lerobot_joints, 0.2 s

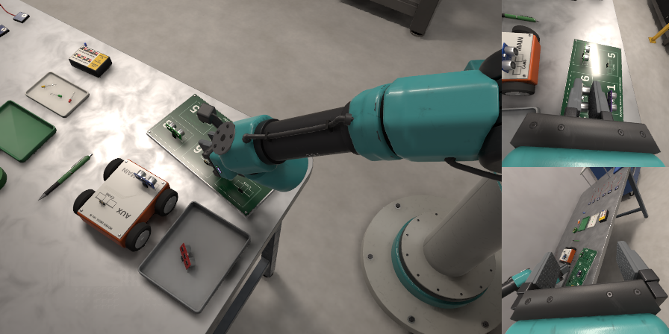R joints 24 15 135 151 50 29, 548 -321 280, 98 6 -20, -7 -83 -56, 94. L joints -9 55 83 83 16 58, 753 -4 93, 57 -59 -57, -72 -69 0, 15. Camera 706 460 783, -3 -51 -86, -100 6 0
{"right_j1.pos": 23.7, "right_j2.pos": 14.5, "right_j3.pos": 135.3, "right_j4.pos": 150.8, "right_j5.pos": 50.4, "right_j6.pos": 28.7, "right_grip.pos": 100, "left_j1.pos": -8.6, "left_j2.pos": 55.1, "left_j3.pos": 83.2, "left_j4.pos": 83.3, "left_j5.pos": 15.8, "left_j6.pos": 58.2, "left_grip.pos": 16}

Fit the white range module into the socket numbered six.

{"right_j1.pos": 23.7, "right_j2.pos": 14.5, "right_j3.pos": 135.2, "right_j4.pos": 150.7, "right_j5.pos": 50.4, "right_j6.pos": 28.8, "right_grip.pos": 100, "left_j1.pos": -9.1, "left_j2.pos": 58.4, "left_j3.pos": 79.6, "left_j4.pos": 83.3, "left_j5.pos": 15.4, "left_j6.pos": 58.6, "left_grip.pos": 0}
